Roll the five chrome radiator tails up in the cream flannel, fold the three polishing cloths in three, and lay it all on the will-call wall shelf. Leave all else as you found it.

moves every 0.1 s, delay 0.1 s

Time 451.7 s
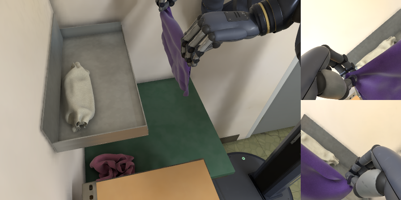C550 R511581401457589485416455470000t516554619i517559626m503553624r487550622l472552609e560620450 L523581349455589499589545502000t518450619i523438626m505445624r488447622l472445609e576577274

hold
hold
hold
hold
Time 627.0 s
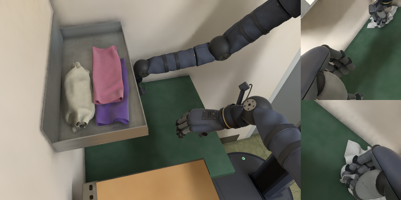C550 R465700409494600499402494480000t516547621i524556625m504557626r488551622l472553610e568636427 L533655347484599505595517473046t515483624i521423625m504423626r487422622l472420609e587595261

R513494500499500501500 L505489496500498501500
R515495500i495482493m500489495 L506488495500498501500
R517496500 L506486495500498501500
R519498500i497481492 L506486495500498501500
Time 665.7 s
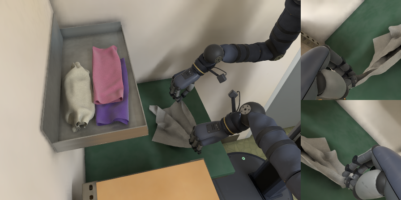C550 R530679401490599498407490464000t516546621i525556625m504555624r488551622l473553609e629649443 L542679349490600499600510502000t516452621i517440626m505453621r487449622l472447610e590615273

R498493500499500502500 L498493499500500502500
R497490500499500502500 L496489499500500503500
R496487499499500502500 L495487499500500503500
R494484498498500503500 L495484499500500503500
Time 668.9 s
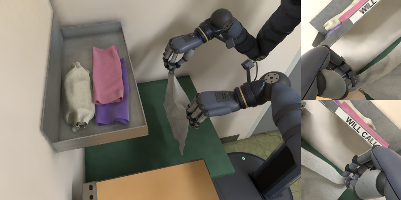C550 R520636399465593486414462466000t516547621i525556625m504555624r488551622l473553609e613650443 L532636347462592499592538502000t516452621i516440626m505453621r487449622l472447610e585598267

hold
Rt503524487
hold
Rr500499500
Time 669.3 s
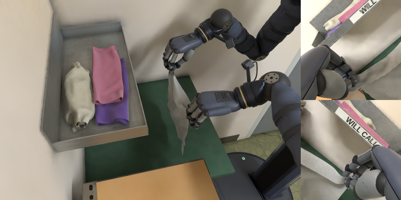C550 R520636399465593486414462466000t516547621i525556625m504555624r488551622l473553609e613650443 L532636347462592499592538502000t516452621i516440626m505453621r487449622l472447610e585598267

Ri495482492m500492496l500499500
hold
Ri495481492m501492496
hold
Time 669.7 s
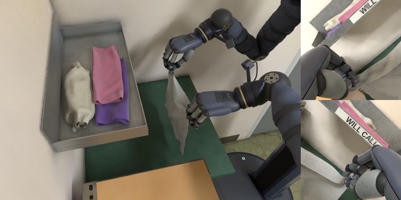C550 R520636399465593486414462466000t516547621i524556625m503555624r488550622l472552609e613650443 L532636347462592499592538502000t516452621i516440626m505453621r487449622l472447610e585598267

Rt504525486
hold
Rm500492496
hold
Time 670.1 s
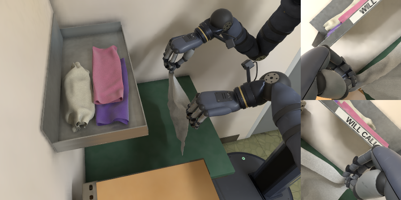C550 R520636399465593486414462466000t515547621i523555625m504555624r488550622l472552609e613650443 L532636347462592499592538502000t516452621i516440626m505453621r487449622l472447610e585598267

hold
hold
hold
hold
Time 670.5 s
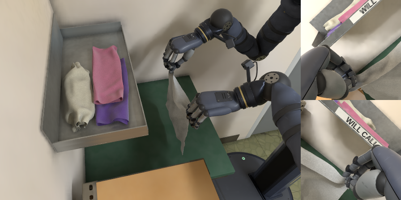C550 R520636399465593486414462466000t515547621i523556625m503555624r488550622l472552609e613650443 L532636347462592499592538502000t516452621i516440626m505453621r487449622l472447610e585598267

hold
hold
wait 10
R502502500 L502502500
R503503501500500499500 L503503501500500499500
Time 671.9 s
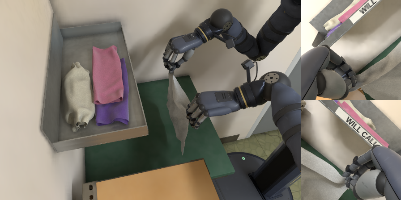C550 R520636399465593486414462466000t515547621i523556625m503555624r488550622l472552609e613650443 L532636347462592499592538502000t516452621i516440626m505453621r487449622l472447610e585598267

R504504501 L504505501
R504506502501500499500 L504506501500500498500
R505508502501500498500 L505507502
R506509502 L506508502500500498500
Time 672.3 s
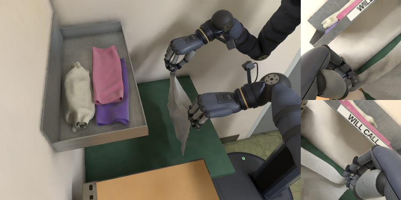C550 R521638400466593487413464466000t515547621i523556625m503555624r488550622l472552609e615650444 L534638347464593499593536502000t516452621i516440626m505453621r487449622l472447610e585599267

R506510502500500498500 L507510502500500497500
R506510502501500498500 L507511502
R503512501501500497500 L503513501500500497500
R498514500501500497500 L498514500501500497500
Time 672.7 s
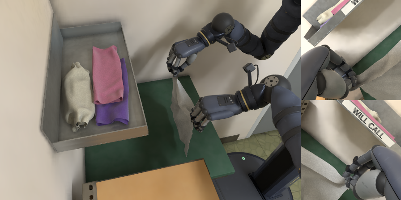C550 R524642401469594488412467466000t515547621i523556625m503555624r488550622l472552609e619649445 L536643348467594499594533502000t516452621i516440626m505453621r487449622l472447610e586602268

R494514499501500497500 L494514499501500497500e501501500
R493514498501500497500 L493514498500500497500
R492513498501500498500 L492513498500500497500
R492513498501500498500 L492514498500500497500
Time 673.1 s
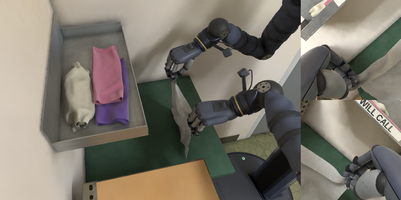C550 R522649400474596489411472465000t515547621i523556625m503555624r488550622l472552609e618649444 L535649348471596500596529502000t516452621i516440626m505453621r487449622l472447610e586603268

R491513497501500498500 L491512498500500498500
R490512497501500498500 L490511498500500498500
R488510498501500498500 L488511497500500498500
R488510498501500498500 L488511497500500498500
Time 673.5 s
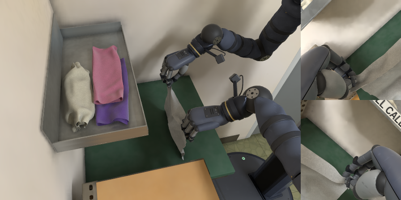C550 R518655399477597491410475465000t515547621i523556625m503555624r488550622l472552609e615650443 L531655347475597500597525502000t516452621i516440626m505453621r487449622l472447610e586605269

R488511497 L488511497500500498500
R489511497501500498500 L489511497500500498500e498499502
R488510497 L489510497e498499502
R488510497500500499500 L488510497500500499500e498500503
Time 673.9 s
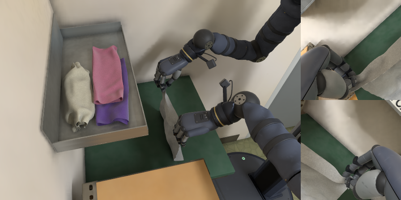C550 R513659398480598492409478464000t515547621i523556625m503555624r488550622l472552609e611650441 L525660346479598499598521502000t516452621i516440626m505453621r487449622l472447610e586605270

R488511497500500498500 L488511497501500498500
R489511497501501498500 L488510498501500498500
R489510497501501499500 L489510498500500498500
R490509497501500499500 L490509497
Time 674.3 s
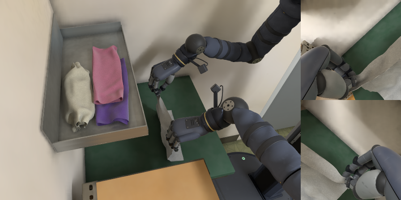C550 R508664397483598493408481465000t515547621i523556625m503555624r488550622l472552609e606650439 L520665344481598500598519503000t516452621i516440626m505453621r487449622l472447610e585606272

R491508498 L491508497500500499500
R492508498500500499500 L492508498
R493506498500500499500 L493507499500500499500
R494505499500500499500 L494505499500500499500
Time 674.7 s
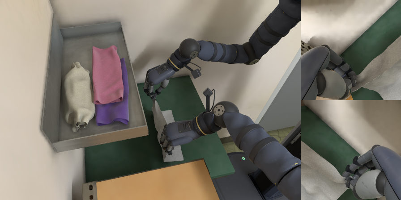C550 R503668396484599494408483464000t515547621i523556625m503555624r488550622l472552609e603650437 L516669343483599500599517503000t516452621i516440626m505453621r487449622l472447610e585607273

R495505499 L495503499
R496503499 L496503499
L498502499
hold
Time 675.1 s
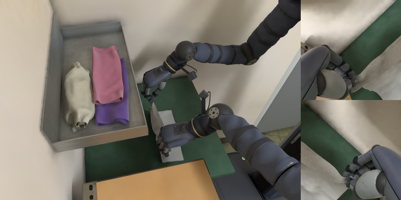C550 R501671395485599494408484464000t515547621i523556625m503555624r488550622l472552609e600650436 L513671343484599500599516503000t516452621i516440626m505453621r487449622l472447610e584607275

hold
hold
L500500500500500499500
hold
L500499500
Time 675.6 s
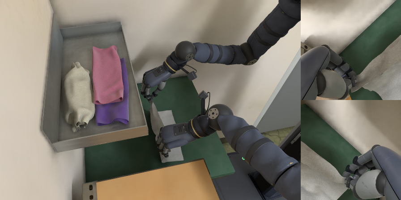C550 R501670395485599494408484464000t515547621i523556625m503555624r488550622l472552609e601650436 L513671343485599500599515503000t516452621i516440626m505453621r487449622l472447610e584607275

hold
hold
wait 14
R502500500 L502501500
R505500501 L504501500
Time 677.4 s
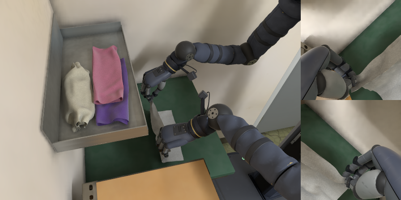C550 R501670395485599494408484464000t515547621i523556625m503555624r488550622l472552609e601650436 L513671343485599500599515503000t516452621i516440626m505453621r487449622l472447610e584607275

R507501501 L506501501
R509501501501500500500e508502498 L507502501
R511501502 L508503501
R512501502500501500500 L509503501e501500498
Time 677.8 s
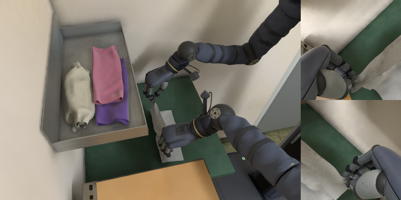C550 R504671396485599494408484464000t515547621i523556625m503555624r488550622l472552609e603650436 L516671343485599500599515503000t516452621i516440626m505453621r487449622l472447610e585608274

R513501503 L511503501
R515501503 L512504502
R517503503 L512506502500501500500
R517504503 L512507502
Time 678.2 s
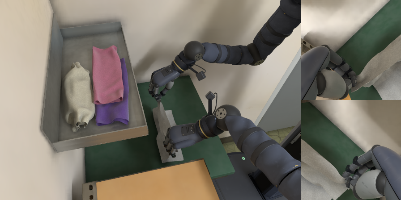C550 R510671397485599495408484465000t515547621i523556625m503555624r488550622l472552609e609651438 L520673344485599500599515503000t516452621i516440626m505453621r487449622l472447610e586609273

R516505502500501500500 L512508502500500501500
R515507502 L511509501
R515508503500501501500 L511509502500501501500
R515509503 L511508502
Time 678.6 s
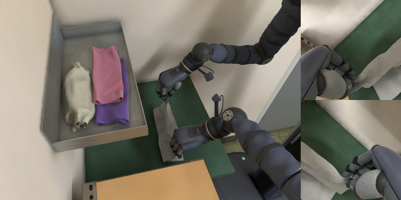C550 R517674398485599495407484466000t515547621i523556625m503555624r488550622l472552609e617651439 L525677344484599500599516502000t516452621i516440626m505453621r487449622l472447610e589612272

R516509502 L512508502500500501500e503504500
R515509502500500501500 L512508502500500501500
R515509502 L511509502500501501500
R515509503500501501500 L511510502
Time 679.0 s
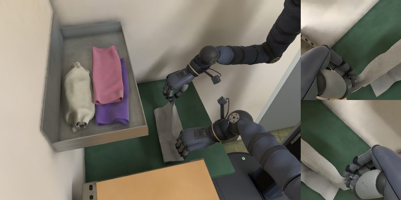C550 R523678399483598495407483467000t515547621i523556625m503555624r488550622l472552609e626650440 L530680345482598500598518501000t516452621i516440626m505453621r487449622l472447610e590614272

R514510502499501501500 L510510502500500501500
R513512502 L509510501
R512513502500500501500 L508512501500500501500
R511514502e512495507 L507512501
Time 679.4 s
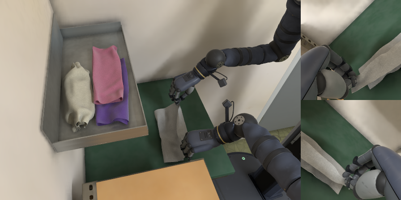C550 R530682400482598494407481467000t515547621i523556625m503555624r488550622l472552609e634649441 L535685346481598500598519501000t516452621i516440626m505453621r487449622l472447610e593618272

R510515502e509493513 L508512502500500501500
R510515502499500501500e509494510 L508512502
R510514502 L508511502
R510513502500500501500 L507510501500500501500
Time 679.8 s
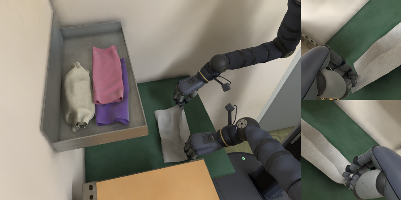C550 R534689401481598494408480468000t515547621i523556625m503555624r488550622l472552609e639646444 L538690347480598500598520501000t516452621i516440626m505453621r487449622l472447610e595621273

R508511501 L506509501
R507510500 L506509501e501503502
R506509501 L505507501
R505508501499500501500 L504505501500500501500
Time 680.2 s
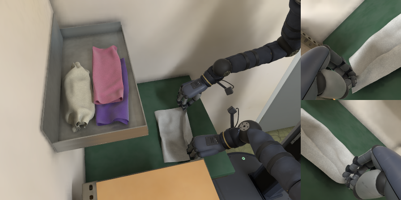C550 R538694401480598494408479468000t515547621i523556625m503555624r488550622l472552609e643645444 L541695347479598500598521501000t516452621i516440626m505453621r487449622l472447610e597624274

R504506501 L504505501
R504504501 L503504500
R502502500 L501502500
hold
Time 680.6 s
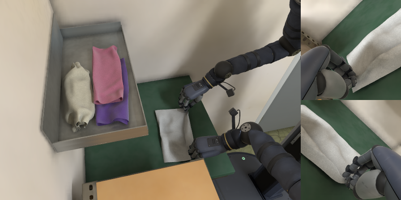C550 R540697402479598493408478468000t515547621i523556625m503555624r488550622l472552609e645645445 L543697348478598500598522501000t516452621i516440626m505453621r487449622l472447610e598625275

hold
hold
hold
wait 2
R500500500
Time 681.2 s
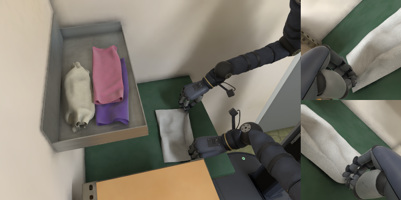C550 R540697402479598493408478468000t515547621i523556625m503555624r488550622l472552609e645645444 L543697348478598500598522501000t516452621i516440626m505453621r487449622l472447610e598625275

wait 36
R501500500 L501500500t504476487i503522492
Rt503519490i496484493m501494497r500501500l500501500 Lt503482491i503520493m500498501r500498500l500499500
R501501500501500499500t501504498i497494497m501499499r500506500l499506500 L502501500t501497498i503511496m500493503r500494500l500495500
R502501500t500490503i499502500m501504501r500507500l500507500 L502501500500500499500t499511503i503504499m499489504r500492500
Rt501484503i500506500m501508501r500511500l500509500 Lt498517503i503498499m499486504r500490500l500493500
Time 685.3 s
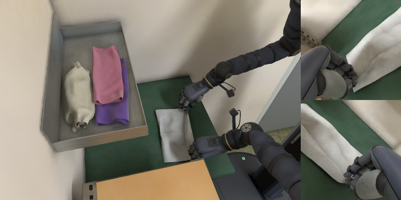C550 R540697402480598494408479468000t514546621i521557626m504556625r488553622l472555609e645645444 L543697348478598500598522501000t517453621i519440626m505450622r487446622l472445610e598625275

R502501501500500499500i500504500m500505501r500506500 L501500500i502500499r500495500l500494500
R502501501t501488501i500508500m500507500r500508500l500508500 Lt499514501i501493499m500488501r500493500l500494500
Rt500496500i500503500m500502500r500504500l500505500 L502501501500500499500t500504500i500497500m500496500r500497500l500494500
R502500500t500495500i500506500m500505500r500507500l500507500 L502501501t500505500i500494500m500495500r500494500l500492500
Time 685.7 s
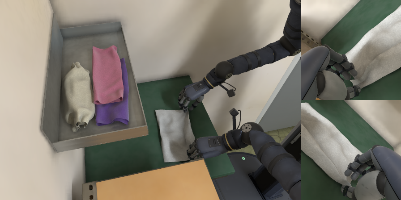C550 R541697402481598494408480468020t515529624i521564625m504564625r488564622l472566609e645644445 L544697348480598500598520501022t515472624i522436625m504434625r487436622l472436610e598625275

R502501500500500499500i500503500r500504500 Li500496501r500495500l500493500
Rt500495500i500506500m500506500r500506500l500506500 L501500500500500499500t500505500i500494500m500496500r500494500l500493500
R501501500 L502501500
hold
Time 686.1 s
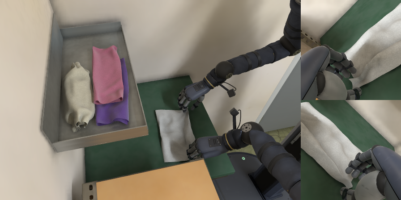C550 R542698402481598494407480468028t515525624i521569625m504569625r488569622l472571609e645644445 L544698348481598500598519501029t515475624i521431625m504431625r487431622l472428610e598625275

hold
hold
R502498501501500499500t500499500l500501500 L501498500m500499500r500499500
R503495501t500498500i500501500m500501500r500501500l500502500 L502496501500500499500t500502500i500499500m500498500r500498500l500499500
R503493501500500498500 L503494501500500498500
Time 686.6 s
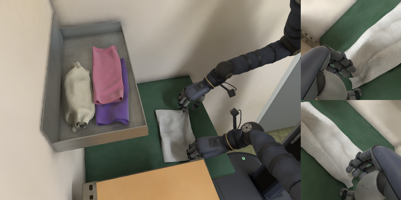C550 R542698402482598494407481467032t515524624i521571625m504570625r488571622l472573609e646644445 L545698348481598500598519501032t515477624i521430625m504430625r487429622l472427610e598625275

R503492501500500498500t500497500i500502500m500502500r500502500l500502500 L503492501i500498500m500498500r500498500l500498500
R502490501501500498500 L502491501499500498500
R501489501501500497500 L501489501499501497500t501501500
R496487500501500497500 L498487502500501497500e492490498
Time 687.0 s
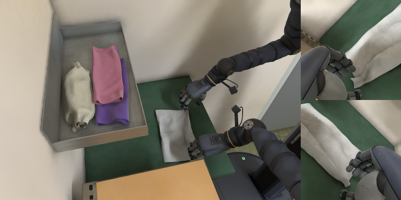C550 R544694403485599495407484467036t515521624i521572625m504572625r488573622l472575609e646644446 L546694348484599499599516501036t514478624i521428625m504428625r487427622l472425610e598624274

R492486499501500497500i500501500m500501500r500501500 L495486501500500497500
R490486499501500497500 L493486501500500497500t500501500
R489486499501500497500 L491486502500500496500
R488489499501500497500 L490489502500500497500
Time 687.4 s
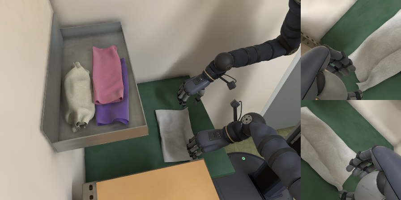C550 R541688403489599496406489467038t515520624i521573625m504573626r488574622l472575609e641645446 L544688349488599500599512500037t515479624i521428625m504427625r487427622l472425610e595620273

R485494499501500497500 L488493500500499498500
R483498498501501498500 L485497500500499498500
R482500498 L483499499500500498500
R482501498500500499500 L483500498e493493504
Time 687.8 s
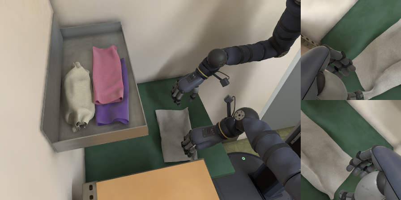C550 R535685402493600498406493468038t515520624i521574625m504573626r488574622l472575609e632648445 L539685349492600499600508501037t515479624i521428625m504427625r487427622l472425610e592618275

R482501498501500498500 L483501499500499499500e493494505
R482501498 L484501500500499499500e493496506
R482501499500501499500 L483501499500500499500
R482501499 L483501499500500499500
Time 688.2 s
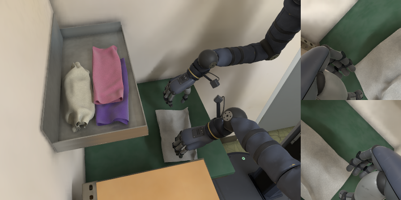C550 R527686401496600499405495468038t515520624i521574625m504573626r488574622l472575609e623649443 L532685349494600499600506501037t515479624i521428625m504427625r487427622l472425610e588616277

R482501498 L484502499500499499500
R483504498501500499500 L485505499500499499500
R485507498 L486507499
R486509498 L488509498
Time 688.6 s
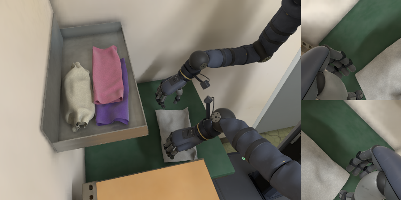C550 R519687401497600499405497469038t515520624i521574625m504573626r488574622l472575609e615650441 L524687348496600499600504502037t515479624i521428625m504427625r487427622l472425610e586615280

R487510497 L489510498
R488509497 L490509499
R490508498 L491508499
R492507499 L492507499
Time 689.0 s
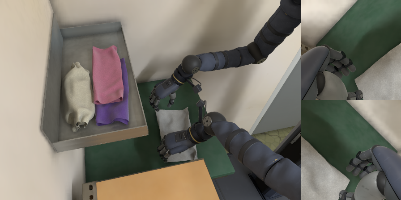C550 R513691400498600499405498469038t515520624i521574625m504573626r488574622l472575609e610651439 L519691348496600499600504502037t515479624i521428625m504427625r487427622l472425610e586616283

R493506499 L494506499
R494505499 L495504499
R496503499 L496503499
R498502499 Le498497502
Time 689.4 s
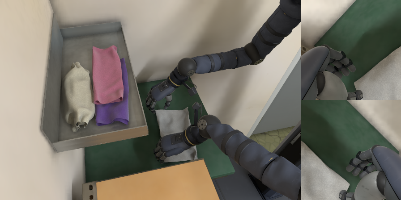C550 R509694399497600499405497469038t515520624i521574625m504573626r488574622l472575609e607651438 L516694347496600499600504502037t515479624i521428625m504427625r487427622l472425610e585617286

hold
L500500500
hold
Ri500499500r500499500
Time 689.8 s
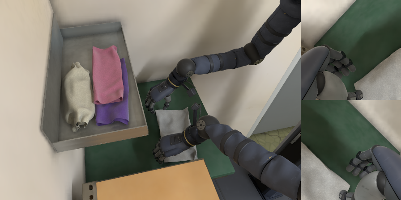C550 R509694399497600499405497469038t515520624i521574625m504573626r488574622l472575609e607650438 L516694347496600499600504502037t515479624i521428625m504427625r487427622l472425610e585616286

R500502500 L500502500
R500505500499500501500m500499500l500499500 L499504500t500499500m500501500r500501500
R500507501t501505500i500498500m500498500r500499500 L499507500t500495500i499502500m500502500
R500508501t500502500r500499500 L499508501t500498500i500501500m500501500r500502500l500501500
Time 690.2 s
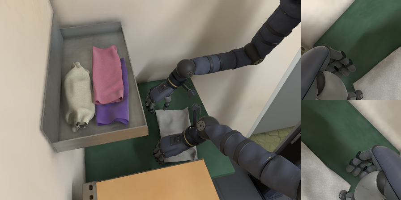C550 R509695399497600499405496469037t515520624i521573625m504573626r488573622l472575609e607650438 L516695347496600499600504502037t515479624i521428625m504427625r487427622l472425610e585617287

R500508501500500501500t500504500i500497500r500499500l500499500 L500509501501500501500t500496500i500502500m500502500
R500508500t500499500i500499500m500499500r500499500 L500509500t499500500i500499500m500501500
R500507500500500501500 L500508500t500501500i500501500l500501500
R499505500t500499500i500501500 L499505500
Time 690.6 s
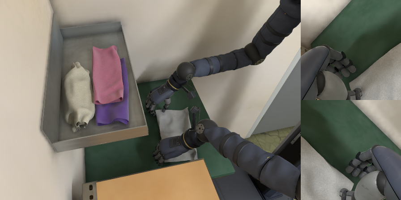C550 R509699400496600499405496469032t515524624i521570625m504571625r488572622l472574609e608650437 L515699348496600500600504502031t515475624i521429625m504430625r487429622l472426610e586619288

L499503500i500501500
hold
R500500500
hold
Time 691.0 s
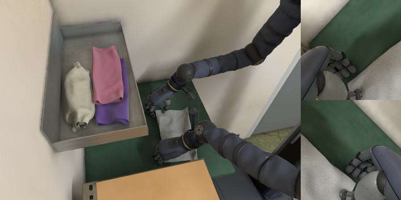C550 R508701400495600498405495469033t515523624i521571625m504571625r488572622l472574609e608651437 L515701348495600500600505502033t515477624i521430625m504430625r487429622l472426610e586620289

hold
R500501500 L501501500
L500502500
R500501500 L500503500
R500501500 L500503500
R500502500 L500504499
